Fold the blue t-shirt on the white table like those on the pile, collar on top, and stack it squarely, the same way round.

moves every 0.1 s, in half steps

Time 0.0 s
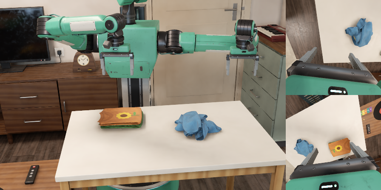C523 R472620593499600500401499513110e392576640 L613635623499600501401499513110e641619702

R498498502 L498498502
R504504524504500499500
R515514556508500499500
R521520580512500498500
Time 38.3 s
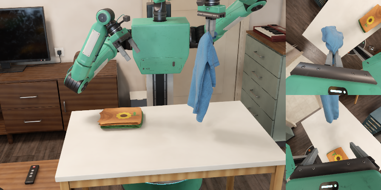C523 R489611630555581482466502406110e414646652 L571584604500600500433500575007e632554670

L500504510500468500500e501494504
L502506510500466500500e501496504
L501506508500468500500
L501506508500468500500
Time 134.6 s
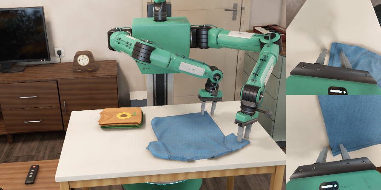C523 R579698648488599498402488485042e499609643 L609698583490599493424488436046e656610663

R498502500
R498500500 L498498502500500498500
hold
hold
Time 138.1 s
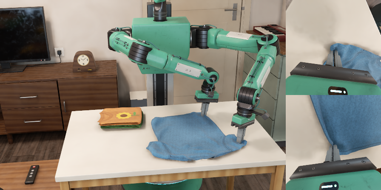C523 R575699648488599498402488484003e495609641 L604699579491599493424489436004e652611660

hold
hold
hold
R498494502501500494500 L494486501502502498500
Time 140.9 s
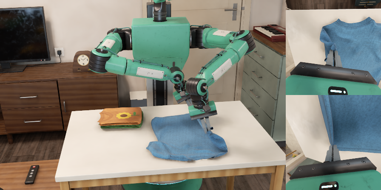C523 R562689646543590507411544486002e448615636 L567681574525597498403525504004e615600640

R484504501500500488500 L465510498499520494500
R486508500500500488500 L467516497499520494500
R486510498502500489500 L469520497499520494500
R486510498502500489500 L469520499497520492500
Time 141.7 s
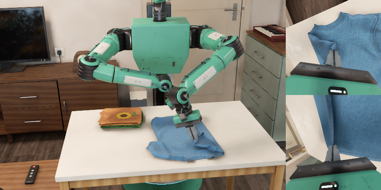C523 R555694645558581509420559488002e434625639 L553691572534593488412536531004e601605636

R490512502501500492500e477514508 L482530501497512496500
R494508501 L488518502498506498500
hold
hold
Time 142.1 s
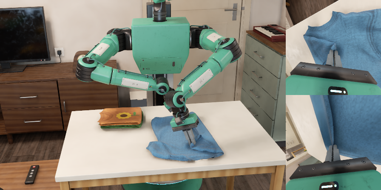C523 R554695644560579510422561488002e431627640 L551695572534593486414537534004e598608636

hold
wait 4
R503498504 L503498504
hold
hold
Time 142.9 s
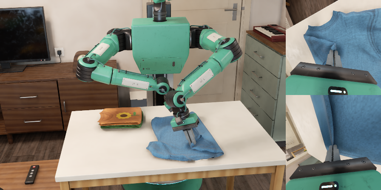C523 R554695645560579510422561488002e432627640 L551695572534593486414537534004e599608636

hold
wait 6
R496496501502500498500 L494498503502502498500
R492496501 L488496504e482500499
R494496501
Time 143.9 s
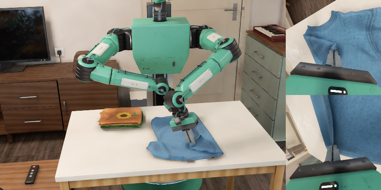C523 R554695644561579510422562488002e430627640 L550695572535593486414538535004e597607635

L496496503
R500498502
hold
hold
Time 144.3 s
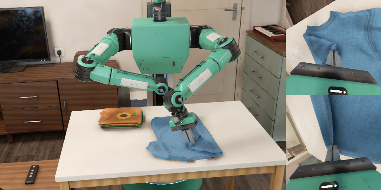C523 R553695644561578510422562488002e430627640 L550695572535593486414538535004e597607635

R498496502498500500515 L498496502498502500518
R496496501 L497496505
hold
R500498502
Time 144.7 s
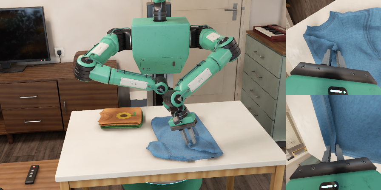C523 R553694644561579510422562488017e430626640 L549694572535593485415538536022e597607635

hold
hold
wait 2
R490492502 L487492506
R480488499500500500503 L475488510500498502500
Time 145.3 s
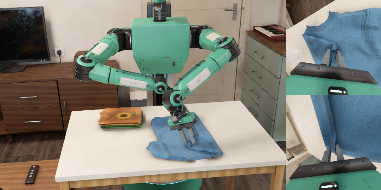C523 R552694644561579510422562488017e429626641 L548694573535593485415538536022e596606635

R474486500 L470484513
R476486500 L471484511500498500504
R478482500499500504500 L475482510
R480478499499500508506 L481478507502500500505
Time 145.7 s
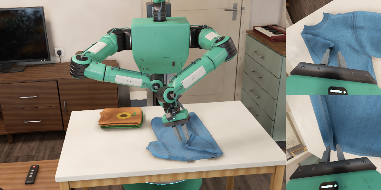C523 R546690643560580509421560488026e424624642 L542690575535593486414537535030e593605635

R484474501498500511500 L487472506
R486472500498500512505 L490470504500500500503e488484502
R486468500498500512500 L492470503
R484468501498500512504 L490468504500500500503
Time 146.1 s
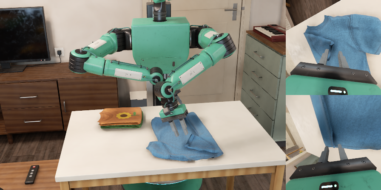C523 R543684643552585508416553487035e424617642 L539684575535593486414537535036e591602636

R484470501498500512500e508462499 L488468504500500500500
R486470500498500514504 L490470504500500500504
R486470498498500514500 L492470503
R486470498498498512500 L492470503
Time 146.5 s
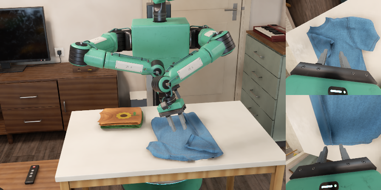C523 R539678642544590507411544486039e425608642 L537678575535593487414537535040e590599636

R492482501 L494482503
L498492502
R500500502
hold
hold
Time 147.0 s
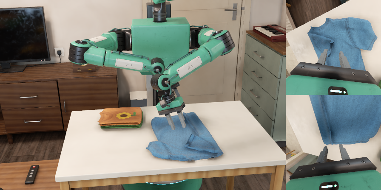C523 R538676642542591507411543485039e425606642 L536676575535593487414537535040e590598636

R469492495499500506500 L524490522501494504500e531486503
R437484488498500511503 L545484541502488510500e566478508
R427480486498500511500 L556480548502486512500e581478513
R427482487498498512500 L555482550504488512500
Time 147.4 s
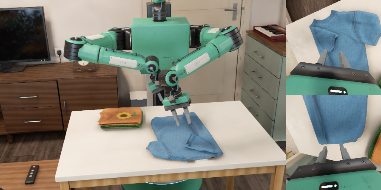C523 R528674640537593506408537485042e417603646 L544674582530595489410532529040e602594638

R426480484498498512500 L554480548504488510500
R426482484498498512500 L554482548504486510503
R426482484498498512500e460484529 L554482546504486512500
R430482481498498512500e462482528 L548482549504486512500
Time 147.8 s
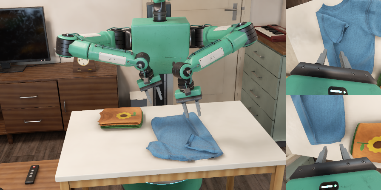C523 R512670635528596505406529483042e407599652 L556670592523597494405524521043e619591643

R442486465500498510500e479492518 L529488556503486508500
R455496447500496510500e493500505 L508494562501488506500
R461500435497496509500e504502497 L496498563501490506500
R463498435497496509500e507502495 L496500565501490506500
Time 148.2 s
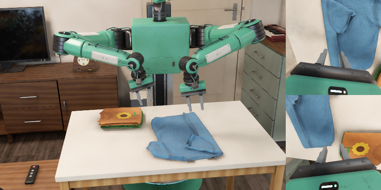C523 R501669625521598504404522480042e404598655 L559669605518598497402518512043e629589648

R463498435497496509500e507500495 L497498567501490504500
R461498437497496509500 L496498565501490504500
R461496435497496509500 L496498565503488506500e516492512
R465498435497496509500 L492500564503488506500
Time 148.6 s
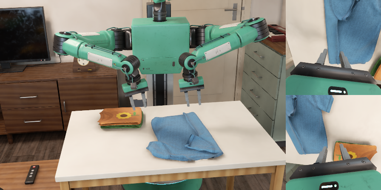C523 R493669612516599504404516477042e405598654 L558669617515599498401515506043e634587651

R479504434499496506500 L476504552501490504500
R495510432499498504500 L460510539500492502500
R507514430e547510468 L444514529502492502500
R513514431 L435516525502492500500
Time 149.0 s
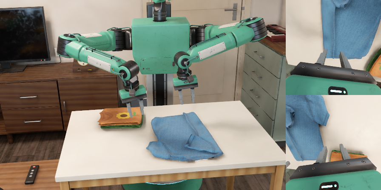C523 R490670597512599503404512475042e411600649 L551671627513599500401513498043e629587649

R517516432 L432516521500490500500
R517516432 L432516521498490500500
R517516430 L432516521500492500500e437506476
R518518434 L434518519500494502500
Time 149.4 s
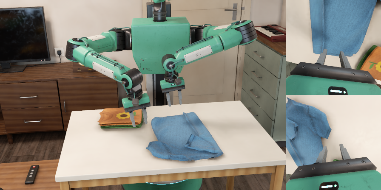C523 R494674581512599503404512475042e423605643 L537675631513599500401513491043e615589642

R522522448 L435524509500496502500
R525528464e553522479 L435528498500498500500
R526532473 L434532492
R525534478 L434534492
